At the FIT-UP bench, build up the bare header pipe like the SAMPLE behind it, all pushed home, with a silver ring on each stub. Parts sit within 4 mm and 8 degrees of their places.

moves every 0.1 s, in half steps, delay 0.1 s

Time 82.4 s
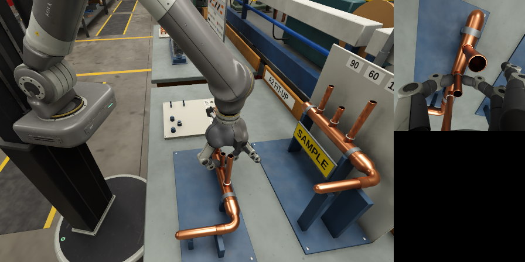C541 R519624354500600500592500539014t500477658i530600673m500514660r470608670e447493381

R500488500t500496500m500504500
R500470500500502500500t500495500m500505500
R500444500500512500500t500489500i500512493m500514500r500508494
R498422502500520500500t500492500i500515491m500513500r500507495
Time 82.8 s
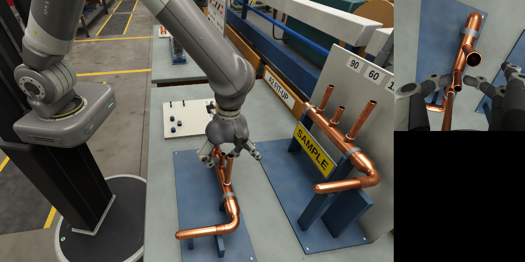C541 R518620354500600500593500537023t500473658i530600673m500519660r470608670e445492381

R492416512500526500500t500495500i500516490m500510500r500512490
R487420525500532502500i500513491
R476436545500538502500i500510492r500509492
R466454566500542502500
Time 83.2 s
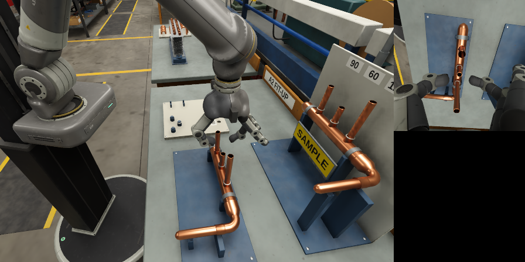C541 R516602358501600500599499516041t500467658i530620661m500531660r470616665e436485385

R456472580500546502500
R454486588500550502500i500504496r500507494
R453496593500556502500r500507494
R451502595500558500500
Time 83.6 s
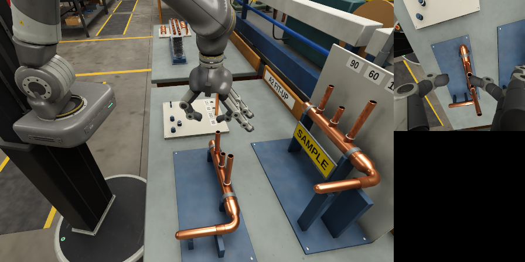C541 R507597376500600500598500479041t500466658i530621660m500531660r470619662e424480392

R449506595500560500500r500505496
R451508593500560502500
R453512593502560502500
R453516593502558500500
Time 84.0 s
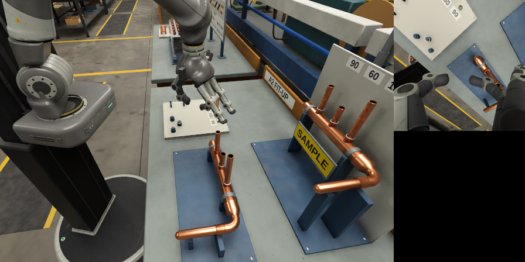C541 R496598397500600499578499438041t500466658i530622660m500531660r470624657e414476396

R451522591500556500500
R452528589500554502500
R458538586502550502500
R460550577502546500500
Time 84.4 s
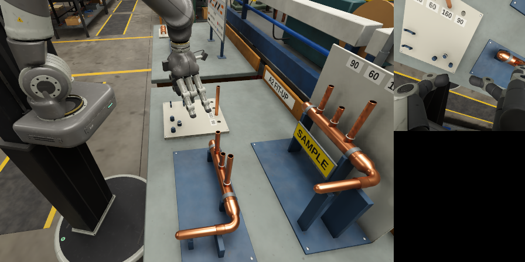C541 R486604417500600499546499411041t500466658i530622660m500531660r470625657e409475398

R468566557502540500500
R481582536502534500500
R491592518502524500500
R497594505502516500500e560528545
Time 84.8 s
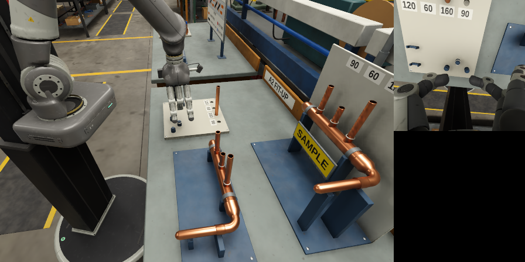C541 R480620428500600500519500402041t500466658i530622660m500531660r470625657e415478405

R500578498e554528538
R502556498500502498500e541522523
R500530498e522512510
hold
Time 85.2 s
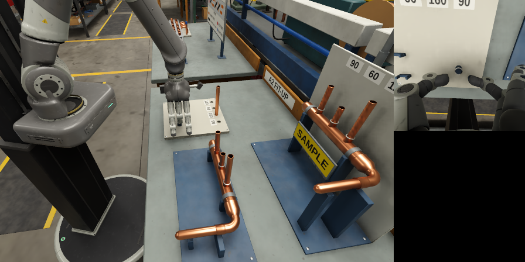C541 R480635428500600500514500401041t500466658i530622660m500531660r470625657e427483413

hold
hold
R502514498t500505500i500503497m500496500
R502526498t500506500m500495500
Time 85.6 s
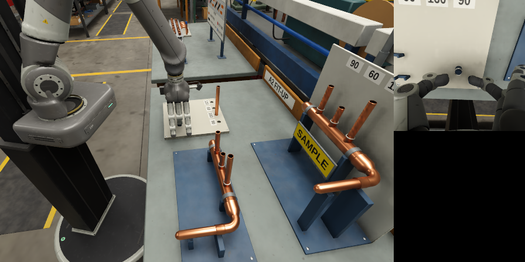C541 R480636428500600500514500401041t500467658i530622660m500531660r470625657e427484413

R502528500m500495500
R500524500t500504500m500495500
R500516500m500495500
R500510498t500503500m500495500
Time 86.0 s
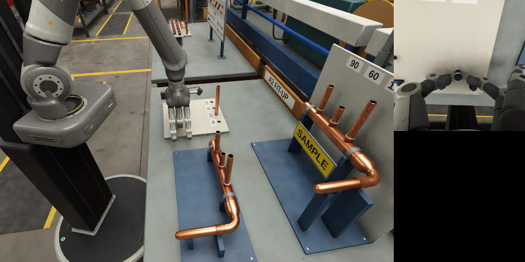C541 R480641428500600500514500401029t500472658i530621661m500525660r470625657e432486415

R500504498t500503500m500495500
Rt500504500m500495500
Rt500504500m500495500
Rt500504499m500495500
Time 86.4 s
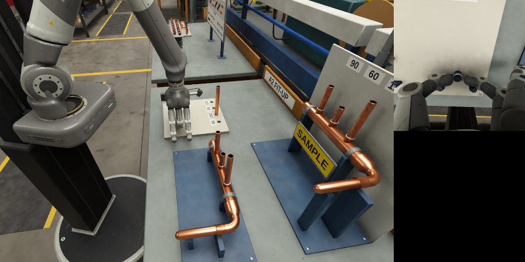C541 R480642428500600500514500401020t500476659i530621661m500519660r470625657e433487416

R500500500t500504499m500495500
Rt500504499m500495500
Rt500501499m500498499r500499501
Rt500502498i500501499m500496497r500495504
